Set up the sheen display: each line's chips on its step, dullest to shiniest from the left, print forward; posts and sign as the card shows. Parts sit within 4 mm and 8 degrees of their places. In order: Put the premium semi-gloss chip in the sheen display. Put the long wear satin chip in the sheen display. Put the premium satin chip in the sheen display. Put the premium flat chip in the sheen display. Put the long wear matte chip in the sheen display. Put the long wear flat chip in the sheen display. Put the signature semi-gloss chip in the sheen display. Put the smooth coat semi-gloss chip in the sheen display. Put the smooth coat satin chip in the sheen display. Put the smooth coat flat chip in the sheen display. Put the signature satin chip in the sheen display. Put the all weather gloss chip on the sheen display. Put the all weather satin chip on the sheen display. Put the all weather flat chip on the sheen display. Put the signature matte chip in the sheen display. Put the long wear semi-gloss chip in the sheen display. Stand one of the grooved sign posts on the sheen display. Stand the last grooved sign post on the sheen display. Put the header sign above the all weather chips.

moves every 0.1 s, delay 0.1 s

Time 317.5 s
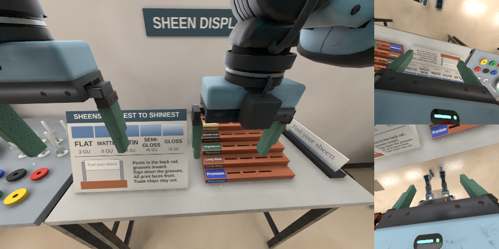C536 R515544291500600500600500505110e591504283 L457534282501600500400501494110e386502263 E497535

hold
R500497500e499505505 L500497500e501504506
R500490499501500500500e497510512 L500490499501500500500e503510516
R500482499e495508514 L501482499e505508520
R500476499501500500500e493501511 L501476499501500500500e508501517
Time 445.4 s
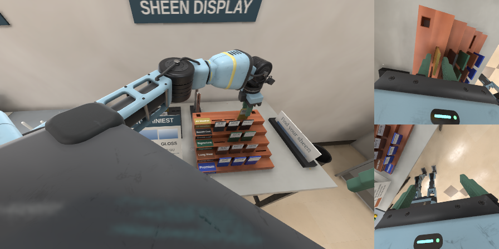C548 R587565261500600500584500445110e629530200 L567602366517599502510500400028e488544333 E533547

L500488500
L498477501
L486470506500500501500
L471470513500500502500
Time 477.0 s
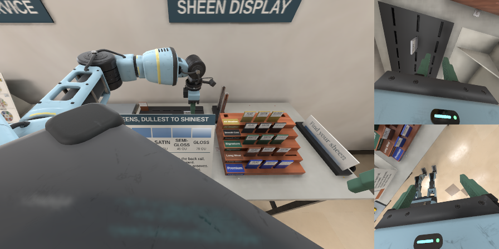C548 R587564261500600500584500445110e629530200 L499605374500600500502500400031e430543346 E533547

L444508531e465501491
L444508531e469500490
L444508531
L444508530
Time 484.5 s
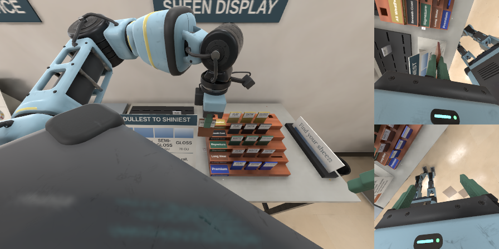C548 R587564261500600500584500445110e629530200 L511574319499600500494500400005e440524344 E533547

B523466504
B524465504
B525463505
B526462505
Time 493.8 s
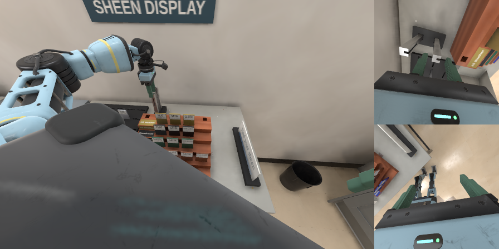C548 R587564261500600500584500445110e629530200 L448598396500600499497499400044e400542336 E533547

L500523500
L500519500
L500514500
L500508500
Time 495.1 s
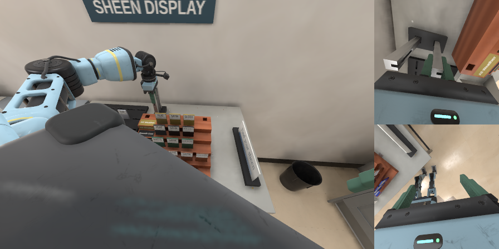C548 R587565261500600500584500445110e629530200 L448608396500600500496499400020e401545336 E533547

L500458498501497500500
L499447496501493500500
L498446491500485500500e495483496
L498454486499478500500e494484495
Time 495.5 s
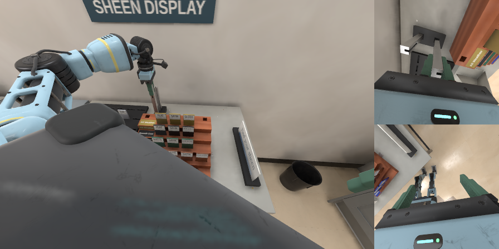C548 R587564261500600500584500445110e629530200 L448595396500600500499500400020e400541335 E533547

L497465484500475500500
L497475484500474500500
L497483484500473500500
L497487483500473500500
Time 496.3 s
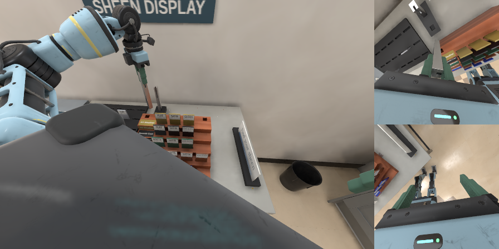C548 R587564261500600500584500445110e629530200 L445571382500600500566500425020e392536330 E533547

L497494483500473500500
L498494484500474500500
L497495485500475500500
L497497485500477500500
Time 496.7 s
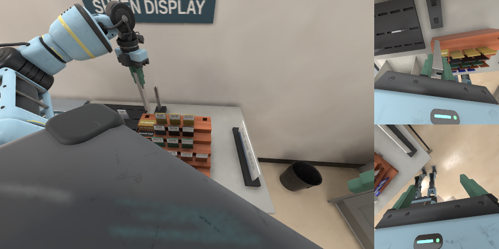C548 R587564261500600500584500445110e629530200 L444568374500600500592500462020e388537327 E533547

L498501487500480500500
L498506490499484500500
L499511494499490500500
L500512498500496500500
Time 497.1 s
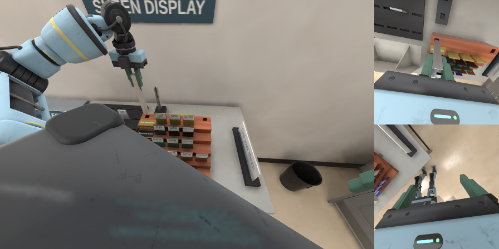C548 R587564261500600500584500445110e629530200 L443569369500600500600500491020e385539324 E533547

L500507499
hold
L500500500
hold
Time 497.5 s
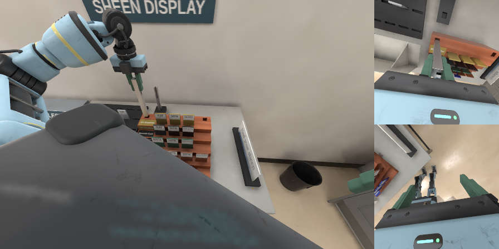C548 R587564261500600500584500445110e629530200 L443572368500600500600500495020e384540323 E533547

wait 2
L500500501
L501501503
L501502505
L500502503
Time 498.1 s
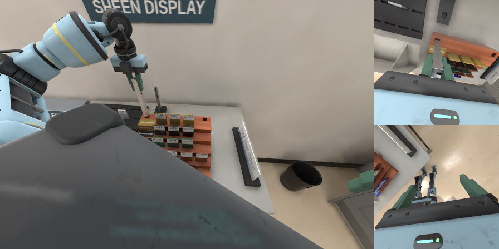C548 R587564261500600500584500445110e629530200 L443572368500600500600500495020e384540324 E533547

L500502501
L500504500
L500505500
L500505500
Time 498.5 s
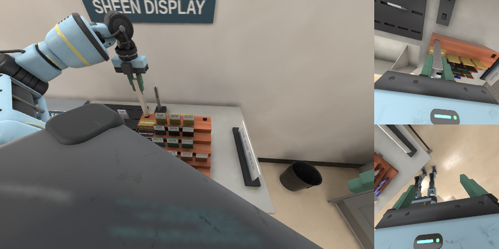C548 R587564261500600500584500445110e629530200 L443574369500600500600500495020e385540324 E533547

L500505500
L500506499
L500506500
L500506500
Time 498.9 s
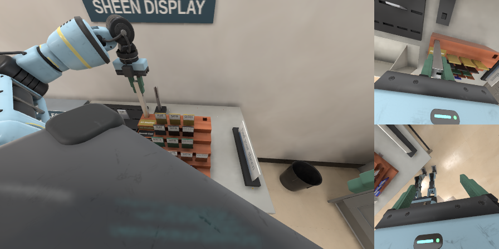C548 R587564261500600500584500445110e629530200 L443576369500600500600500495020e384540324 E533547

L500505500
L500505500
L500505500
L500506500
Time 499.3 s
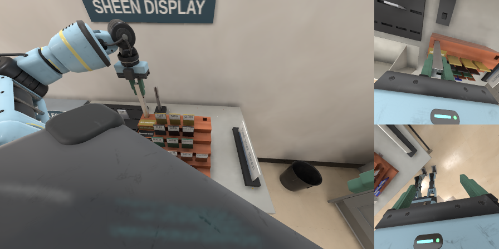C548 R587564261500600500584500445110e629530200 L443579369500600500600500495020e384541323 E533547

L500506500
L500505500
L500505500
L500505500
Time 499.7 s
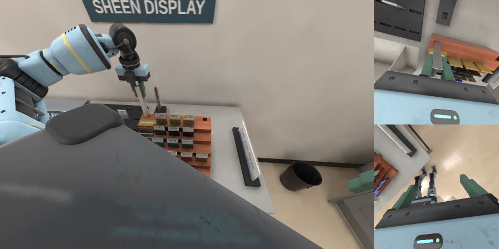C548 R587564261500600500584500445110e629530200 L443581369500600500600500495020e384542323 E533547

L500505500
L500505500
hold
hold
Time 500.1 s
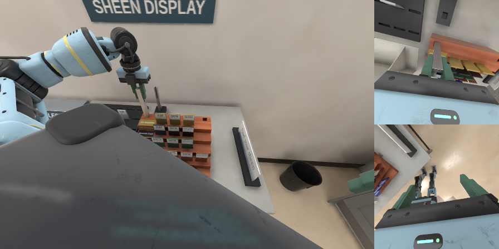C548 R587564261500600500584500445110e629530200 L443584369500600500600500495020e383542323 E533547

L500500500500500500524
hold
hold
hold
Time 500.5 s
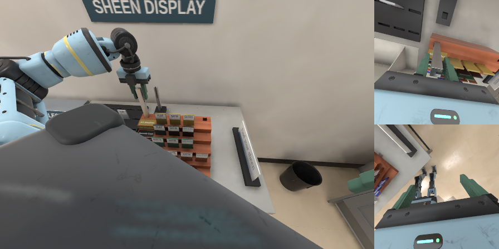C548 R587564261500600500584500445110e629530200 L443584369500600500600500495041e383542323 E533547

hold
L500491500
L500478501e501492501
L501467505500504500500
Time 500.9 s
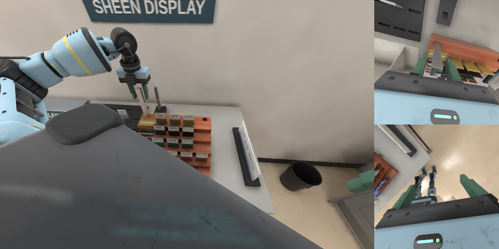C548 R587564261500600500584500445110e629530200 L443582369500600500600500495044e383542323 E533547

L502462510500509500500
L503477516500516500500
L503496523500522500500
L503509527500526500500
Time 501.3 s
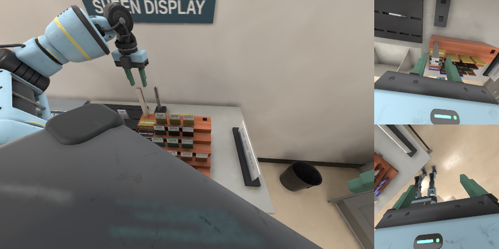C548 R587564261500600500584500445110e629530200 L443569373500600500598500481044e387537326 E533547

L503512527500526500500
L503513526500526501500
L504512527500526500500
L504512527500526500500
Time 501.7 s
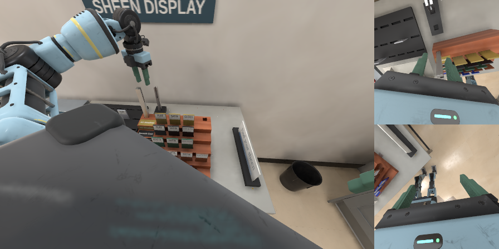C548 R587564261500600500584500445110e629530200 L445574385500600499584500445044e394537331 E533547

L503513527501527500500
L503513526501526500500e517497509
L504512526500526500500
L504511527500527500500
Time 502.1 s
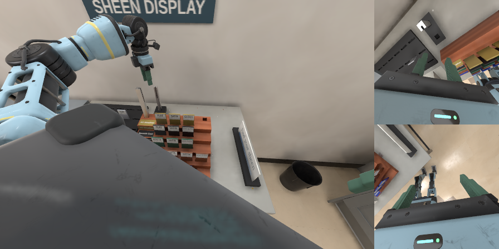C548 R587564261500600500584500445110e629530200 L446579397500600499556499417044e401536336 E533547

L503514526500526500500
L503513526501525500500
L503512524501523500500
L503514520501520500500
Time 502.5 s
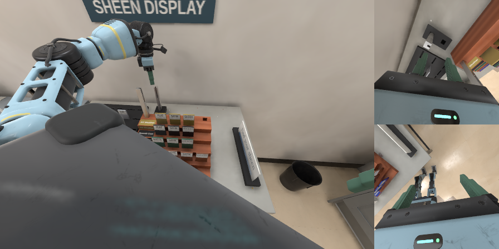C548 R587564261500600500584500445110e629530200 L448585408500600499520499402044e412537341 E533547

L502518516501516500500
L501518510500510500500
L501515504500504500500
L500509501
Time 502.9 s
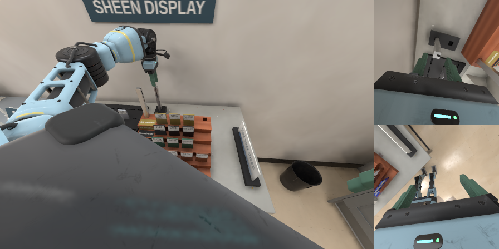C548 R587564261500600500584500445110e629530200 L449591415500600500497500400044e421540344 E533547

hold
hold
hold
L500509498
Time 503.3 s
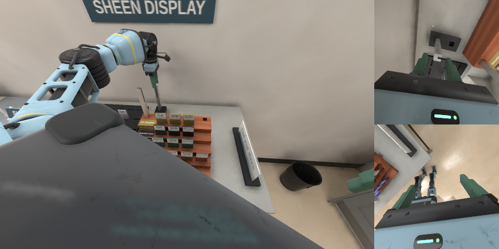C548 R587564261500600500584500445110e629530200 L449594416500600500496500400044e421541344 E533547

L500519497500500501500
L500525497
L500525499
L500520500
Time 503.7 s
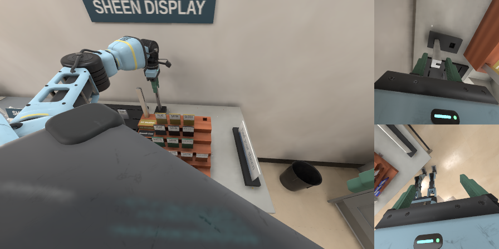C548 R587564261500600500584500445110e629530200 L449603414499600499496499400044e420544344 E533547

L500514500
L500508500
L500505500501500500460
L500502500500500500460
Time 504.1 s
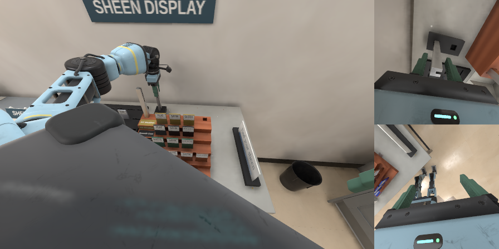C548 R587564261500600500584500445110e629530200 L449608415499600500496500400043e420547344 E533547

L500500500500500500464
hold
L500498500
L500488500
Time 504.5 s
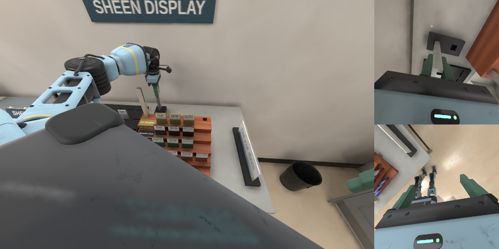C548 R587564261500600500584500445110e629530200 L449608415499600500496500400020e420547344 E533547

L502475499500501500500
L511464493500507500500
L521461485500514500500
L530467478500520500500
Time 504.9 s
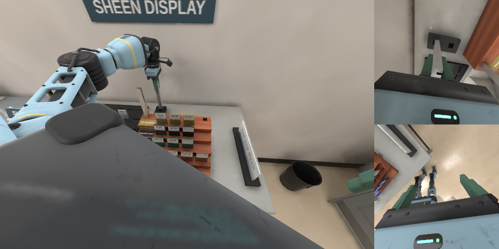C548 R587564261500600500584500445110e629530200 L451599413499600500491500400020e419543343 E533547

L536476474499524500500e499487499
L540481472499526500500e503488500
L540481472499526500500
L540480472499526500500
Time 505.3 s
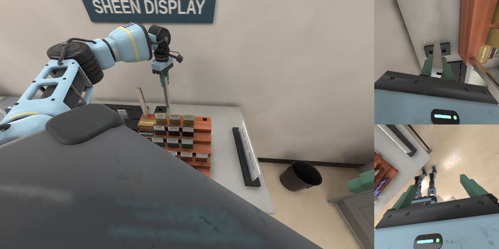C548 R587564261500600500584500445110e629530200 L468586401499600501454500411020e418537343 E533547

L540481471499526500500
L539482472499525499500
L540481472500526499500
L539481473500526500500
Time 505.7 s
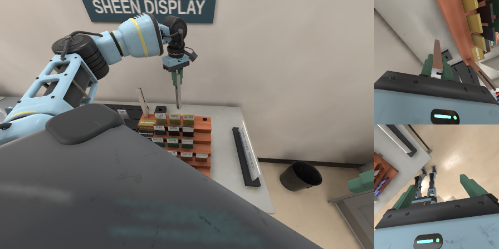C548 R587564261500600500584500445110e629530200 L485577389500600500423500436020e423534344 E533547

L539481472500526501500
L540481472499526500500e526487501
L539481473499525500500
L537484474500524500500
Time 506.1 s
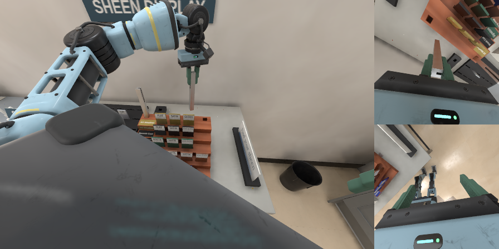C548 R587564261500600500584500445110e629530200 L503569377500600500404500471020e433529344 E533547

L535489476500523500500
L528501481500518500500
L519512486500513500500
L509516493499507499500
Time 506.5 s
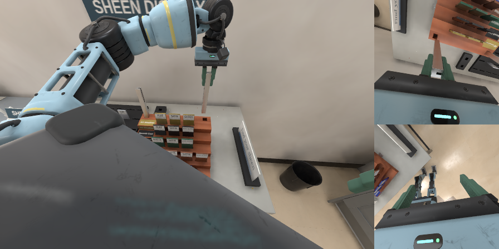C548 R587564261500600500584500445110e628530200 L516567367499600501400499502020e444527344 E533547

L503514498
L500508500500500500500
hold
hold
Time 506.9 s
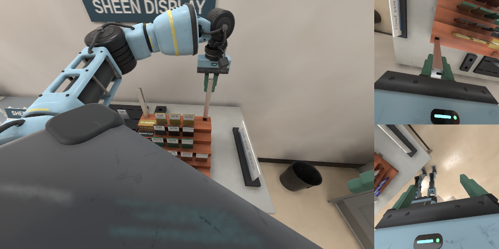C548 R587564261500600500584500445110e629530200 L518572366500600500400500506020e445529345 E533547

L500500499
L499501498
L499502496
L499503495
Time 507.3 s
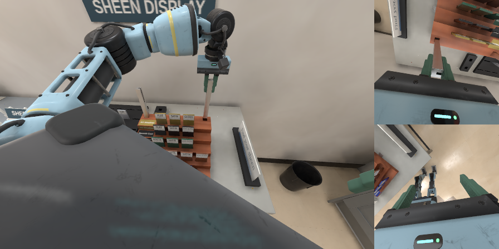C548 R587564261500600500584500445110e629530200 L518572366500600500400500506020e445529345 E533547

L500503497
L500503499
L500504500
L500505500
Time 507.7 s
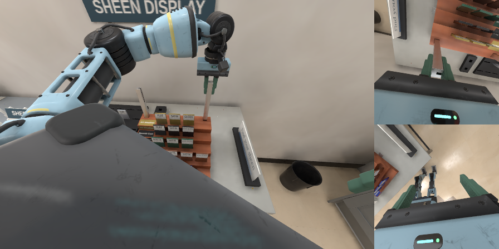C548 R587564261500600500584500445110e629530200 L518573364500600500400500506020e444530345 E533547

L500505500
L500505500
L500505500
L500505500
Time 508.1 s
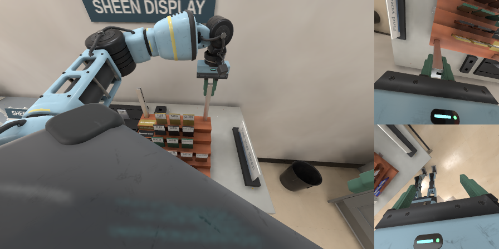C548 R587564261500600500584500445110e629530200 L518576364500600500400500506020e444531345 E533547

L500505500
L500506500
L500506500
L500505499
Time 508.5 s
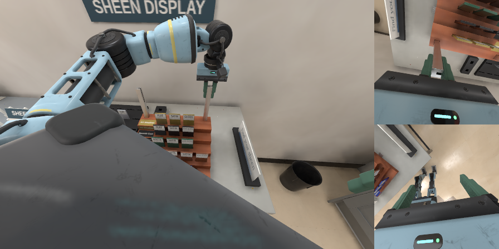C548 R587564261500600500584500445110e629530200 L518579364500600500400500505020e444532346 E533547

L500505499
L500505500
L500505500
L500505500
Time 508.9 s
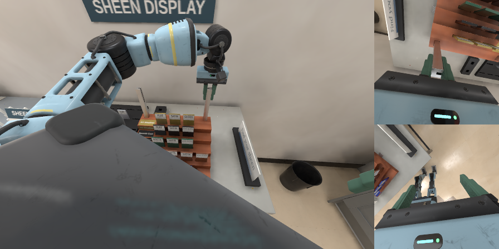C548 R587564261500600500584500445110e629530200 L518581364500600501400500506020e444533346 E533547

L500506500
L500506500
L500505500
L500503500
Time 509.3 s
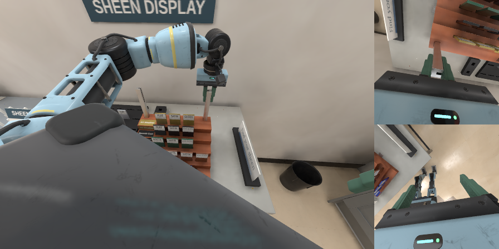C548 R587564261500600500584500445110e629530200 L518584364500600501400500506020e443535346 E533547

hold
hold
L500502500500500500524
hold
hold
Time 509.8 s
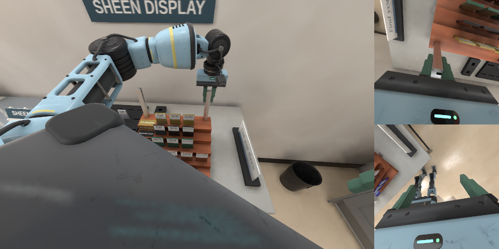C548 R587564261500600500584500445110e629530200 L518584364500600501400500506027e444535346 E533547

hold
L500497500
L500488500
L500476500e502486498
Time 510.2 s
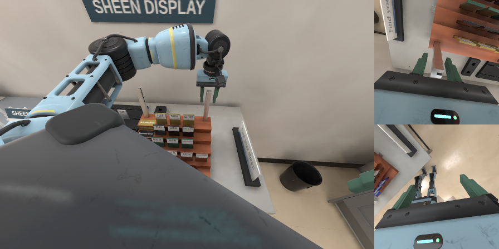C548 R587564261500600500584500445110e629530200 L518584364500600501400500505044e443535346 E533547

L503461498e506479496
L508455494499500500497e512478495
L522476482497500500500e522487495
L535505471496500501500
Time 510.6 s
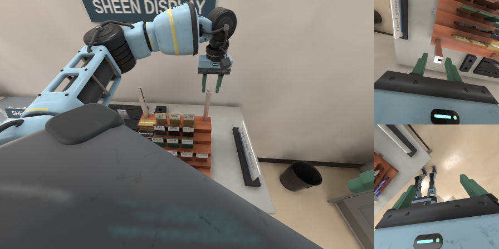C548 R587564261500600500584500445110e629530200 L519569363500600500400500505041e446527344 E533547

L540525468496500501500
L539534469496500500496
L537537469496500500500
L536537469497500500500
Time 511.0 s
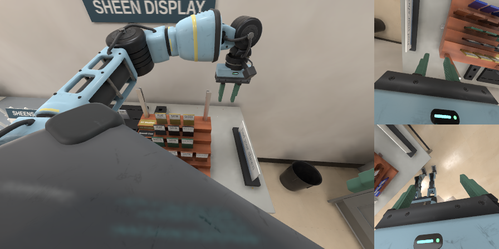C548 R587565261500600500583500445110e628530200 L535576351499600494400500506037e460531343 E533547

L536537470497500500500
L537537469496500499495
L538537470496500499500
L536536471497500500500
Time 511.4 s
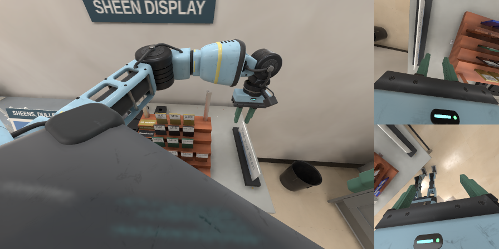C548 R587564261500600500584500445110e629530200 L552593337499599488400500505032e476540339 E533547

L533537473497500500500
L528536477497500499500
L519534485
L510530491
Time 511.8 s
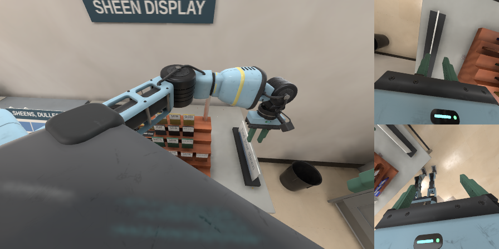C548 R587564261500600500584500445110e629530200 L565607327499599484400499505032e490549331 E533547

L504523496
L502516499500500500500
L500508500
L500502500
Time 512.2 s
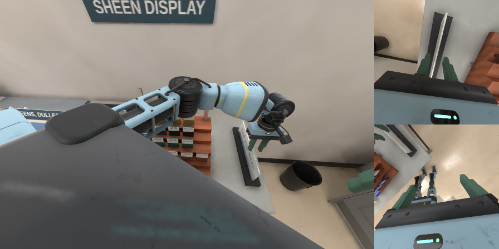C548 R587564261500600500584500445110e629530200 L569619323499599483400500505032e494555328 E533547

hold
hold
L500507500
L500514499
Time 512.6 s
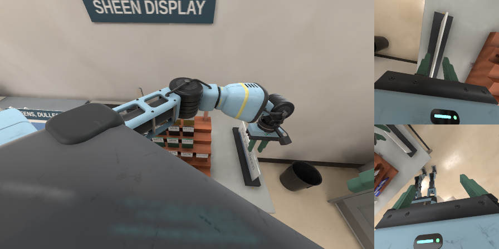C548 R587564261500600500584500445110e629530200 L569620323499599483400500505032e494556328 E533547

L500518499
L500516500
L499513500
L500510500
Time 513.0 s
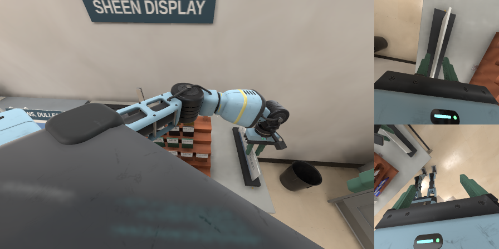C548 R587564261500600500584500445110e629530200 L569628323499598483400500505032e494559327 E533547

L500506501
L500504500500500500468
hold
hold
